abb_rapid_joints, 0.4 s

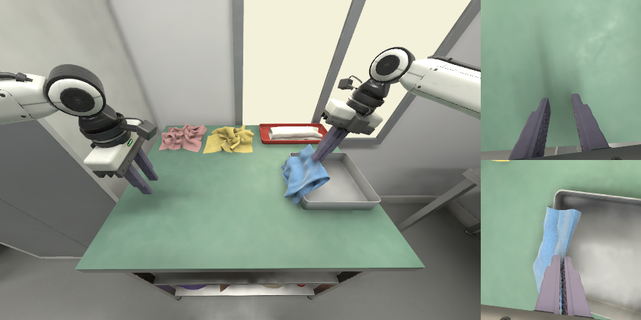R joints 98 49 -89 83 107 -88 35, 522 -239 123, 0 27 -96, 0 -96 -27, 4. L joints 114 56 -107 115 98 -84 -33, 432 250 109, 10 1 -99, -99 0 -10, 33. Torso joints 301. Base. Head 0 43. Camera 153 0 456, 73 0 -68, 0 -100 0
T_ROB_R: MoveAbsJ [97.6,49.0,-89.3,83.4,107.1,-88.0,35.3], vmax, fine, tool0;
T_ROB_R: g_MoveTo 3.9;
T_ROB_L: MoveAbsJ [113.6,56.3,-106.9,115.2,97.8,-84.3,-33.1], vmax, fine, tool0;
T_ROB_L: g_MoveTo 32.7;
Set_torso [301.0];
Set_base [0.0,0.0,0.0];
Set_head [0.0,42.9];

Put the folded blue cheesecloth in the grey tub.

T_ROB_R: MoveAbsJ [92.0,54.7,-87.7,81.1,109.7,-84.5,26.2], vmax, fine, tool0;
T_ROB_R: g_MoveTo 5.9;
T_ROB_L: MoveAbsJ [113.6,56.3,-106.9,115.2,97.8,-84.4,-33.1], vmax, fine, tool0;
